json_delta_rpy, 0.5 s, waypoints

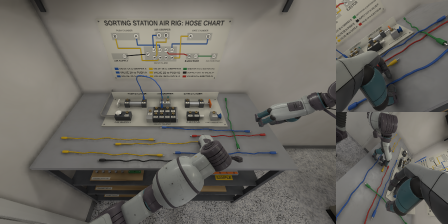R 520 -460 196, 36 -6 -93, 8 100 -3, 29, tips 21 33 153, 34 83 154, 9 83 154. L 474 -194 -1, 5 0 -100, -100 0 -5, 9, tips 24 -38 133, 26 -79 135, 8 -54 93. Base. Head 0 45. Camera 119 0 664, 71 0 -71, 0 -100 0

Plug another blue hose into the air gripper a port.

{"right": {"position": {"x": 0.5, "y": -0.2, "z": -0.3}, "rotation": {"roll": 0.3, "pitch": 0.2, "yaw": -0.1}, "grip": 0.38, "thumb": {"thumb_x": 0.0, "thumb_y": -8.0, "thumb_z": 0.0}, "index": {"index_x": 0.0, "index_y": 8.0, "index_z": 0.0}, "middle": {"middle_x": 0.0, "middle_y": 8.0, "middle_z": 0.0}}, "left": {"position": {"x": 0.2, "y": 0.4, "z": -2.8}, "rotation": {"roll": -0.4, "pitch": -0.1, "yaw": -0.8}, "grip": 0.01, "thumb": {"thumb_x": 0.0, "thumb_y": -4.1, "thumb_z": 0.0}, "index": {"index_x": 0.2, "index_y": 7.3, "index_z": -0.2}, "middle": {"middle_x": 0.3, "middle_y": -0.1, "middle_z": 0.1}}}
